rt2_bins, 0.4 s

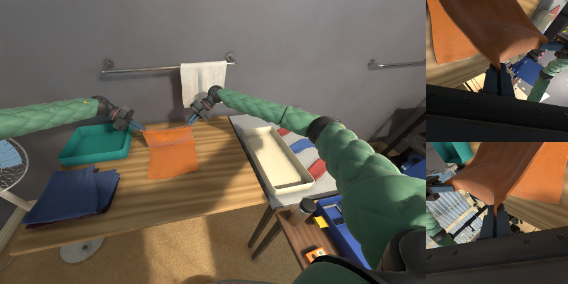R 833 -31 983, -25 76 -60, -13 -64 -76, 3. L 833 199 983, -24 -76 -60, 13 -64 75, 3. Base. Camera 148 -16 1493, 71 -15 -69, -21 -98 0

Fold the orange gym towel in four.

0 104 127 104 128 123 129 247 104 127 103 128 122 128 247 128 128 128
